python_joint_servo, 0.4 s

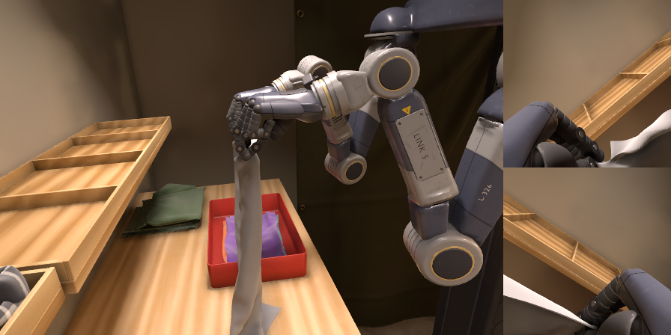R joints 5 23 -19 130 -7 -88 17, 492 -137 413, 47 8 -88, 88 -4 47, 0, tips 15 42 124, 24 47 125, 6 47 125, -10 43 56, -22 41 51. L joints -10 25 -4 131 -2 -86 3, 491 103 442, 53 -10 -84, -83 17 -54, 0, tips 15 -45 124, 25 -51 126, 6 -45 123, -11 -43 56, -22 -42 51. Torso joints 713. Base. Camera 529 587 596, -8 -93 -35, -99 11 -6
right.servo_j([0.086, 0.404, -0.338, 2.266, -0.115, -1.535, 0.299])
right.gripper.move(0.000)
right.move_thumb(0.015, 0.042, 0.124)
right.move_index(0.024, 0.047, 0.125)
right.move_middle(0.006, 0.047, 0.125)
right.move_ring(-0.010, 0.043, 0.056)
right.move_little(-0.022, 0.041, 0.051)
left.servo_j([-0.178, 0.444, -0.074, 2.280, -0.035, -1.507, 0.044])
left.gripper.move(0.000)
left.move_thumb(0.015, -0.045, 0.124)
left.move_index(0.025, -0.051, 0.126)
left.move_middle(0.006, -0.045, 0.123)
left.move_ring(-0.011, -0.043, 0.056)
left.move_little(-0.022, -0.042, 0.051)
torso.move(0.713)
base.move(0.000, 0.000, 0.000)

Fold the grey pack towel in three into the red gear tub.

right.servo_j([0.038, 0.576, -0.356, 2.302, -0.146, -1.661, 0.271])
right.move_thumb(0.022, 0.083, 0.098)
right.move_index(0.016, 0.026, 0.113)
right.move_middle(0.003, 0.026, 0.110)
right.move_ring(-0.010, 0.044, 0.056)
right.move_little(-0.021, 0.041, 0.051)
left.servo_j([-0.176, 0.546, -0.068, 2.312, -0.064, -1.599, 0.055])
left.move_thumb(0.021, -0.085, 0.098)
left.move_index(0.016, -0.027, 0.114)
left.move_middle(0.004, -0.029, 0.112)
